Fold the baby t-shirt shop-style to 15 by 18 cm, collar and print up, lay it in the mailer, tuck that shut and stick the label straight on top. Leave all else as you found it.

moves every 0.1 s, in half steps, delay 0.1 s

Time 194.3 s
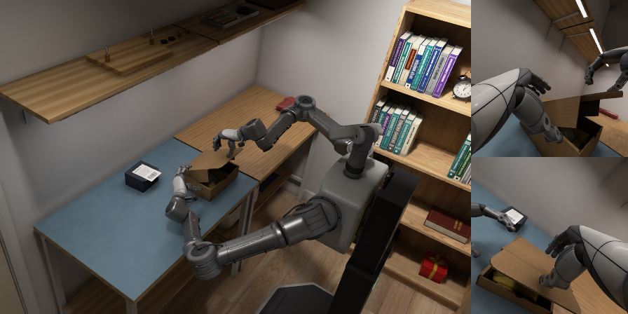C537 R515790640486598510417483554048t513519634i525583635m506584635r489584631e608748684 L486812617554534577559550437094t510504634i525394636m507394635r488393631e506792484

Rt500498500 L521504527
L518502522
L517500520
L515498519498500499500
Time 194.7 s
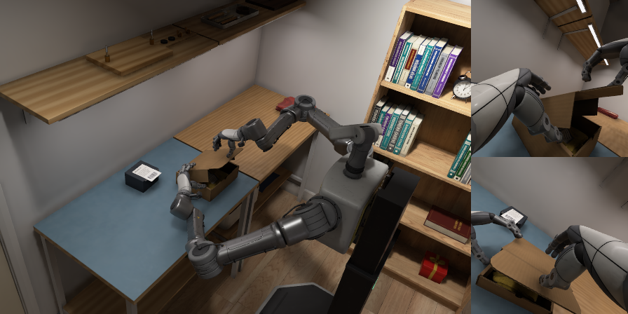C537 R515790640486598510417483554048t513519634i525583635m506584635r489584631e608748684 L490814623554534577559549436094t510504634i525394636m507394635r488393631e507796489

L514498517
L512498514
L513500512
Rt500498499 L511498512
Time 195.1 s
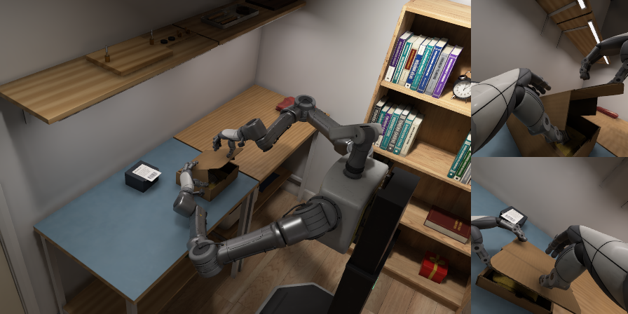C537 R515790640486598510417482554048t513519634i525583635m506584635r489584631e608748684 L492814626554535577559549436094t510504634i525394636m507394635r488393631e507797491

hold
hold
Lt500499500
Rt500499501
hold
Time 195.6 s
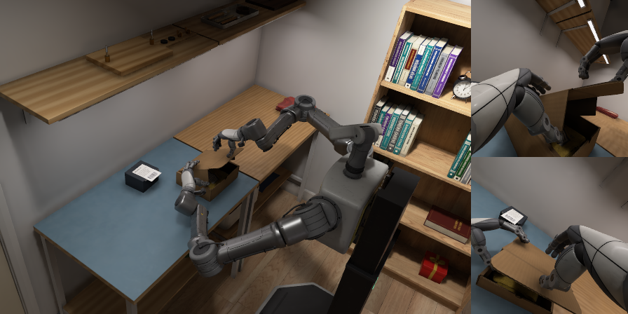C537 R515790640486598510417482554049t513518633i525583635m506584635r489584631e608748684 L494814628554535577559549436095t510505634i525394636m507394635r488393631e507798492

Lt500499500
L504498501t500498500
L503498503
hold
hold
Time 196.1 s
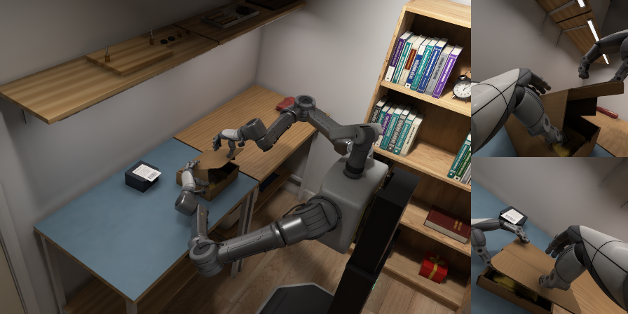C537 R515790640486598510417483554049t513518634i525583635m506584635r489584631e608748684 L494814628554535577559549436094t510504633i525394636m507394635r488393631e507798492

Lt500499501
hold
hold
hold
Lt500498500
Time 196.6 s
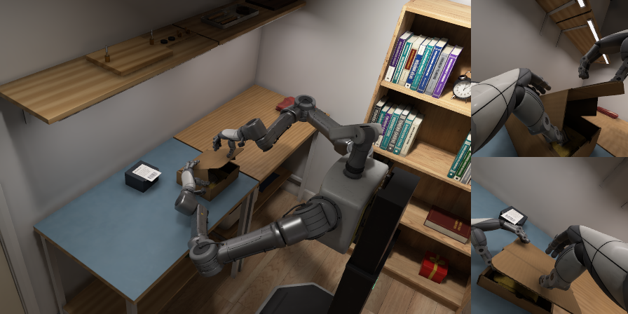C537 R515790640486598510417483554049t513518634i525583635m506584635r489584631e608748684 L494814628554535577559549436095t510505634i525394636m507394635r488393631e507798492

hold
hold
R504502499
R509506497501500504500e505504504
R512510495t500499500
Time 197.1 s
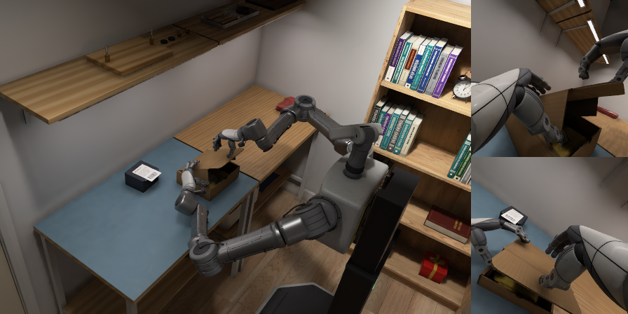C537 R515790640485598510417482554049t513518634i525583635m506584635r489584631e608749684 L494814628554535577559549436094t510504634i525394636m507394635r488393631e507798492

R512510495503500505500t500499500
R509510497t500499500
R507512496503500503500
R507510496503500505500
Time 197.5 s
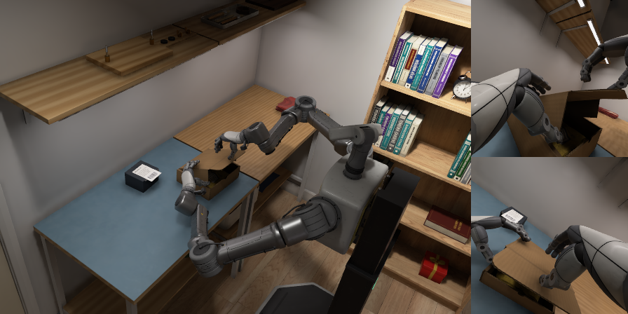C537 R516792640482598511418479553048t513519634i525583635m506584635r489584631e609750685 L494814628554535577559549436094t510504634i525394636m507394635r488393631e507798492

R507512496503500505500
R506512495 Lt500497501
R506514495503500503500
R503512497503500505500t500498501
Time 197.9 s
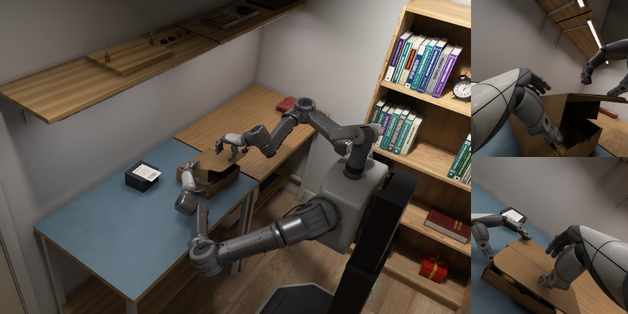C537 R517794639480597513419476553048t513519634i525583635m506584635r489584631e609752685 L494814628554535577559549436096t509506633i525394636m507394635r488393631e507798492

R503514497503500505500t500497501 Lt501495501
R505512497503500505500 Lt501495501
R505510497503500505500 Lt500500499
R504510499503500505500
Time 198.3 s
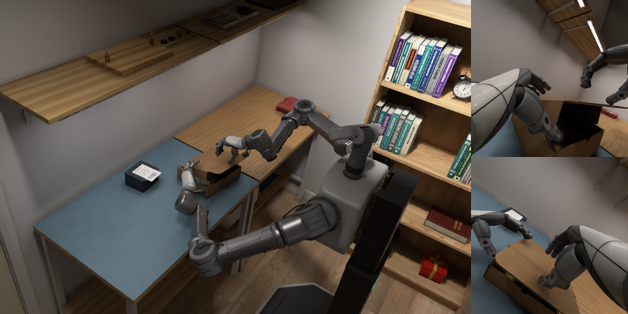C537 R518797639476596515420472552048t513519635i525583635m506584635r489584631e609755685 L494814628554535577559549436092t510502634i525394636m507394635r488393631e507798492

R502510501503500505500
R502508501503500505500 Lt500501500
hold
Rt500499499
